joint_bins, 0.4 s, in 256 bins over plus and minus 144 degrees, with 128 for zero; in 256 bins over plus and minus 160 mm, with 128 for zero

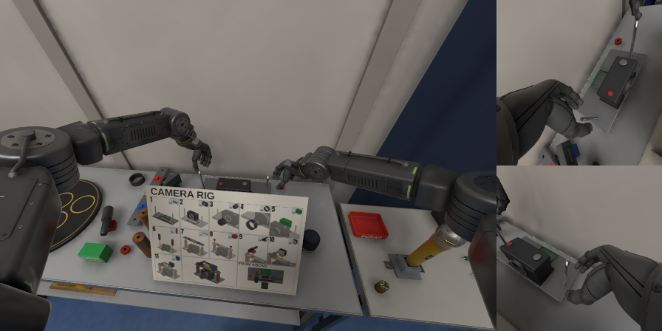R joints 82 31 -105 82 73 -32 64, 603 -41 945, -16 44 -89, 98 13 -11, 40, tips 12 13 104, 20 66 105, 5 66 105, -8 34 55, -18 32 50. L joints 90 37 -108 66 101 -54 4, 621 229 970, -31 5 -95, -87 39 31, 35, tips 12 -16 104, 17 -63 105, 3 -63 105, -10 -64 102, -23 -66 92. Torso joints 794. Base. Camera 137 9 1467, 71 8 -70, 11 -99 0

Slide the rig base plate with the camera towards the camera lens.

118 130 137 123 148 138 106 129 128 128 128 128 128 128 128 128 128 128 128 128 128 128 128 126 129 132 127 131 127 111 110 128 128 128 128 128 128 128 128 128 128 128 128 128 128 128 127 128 128 128
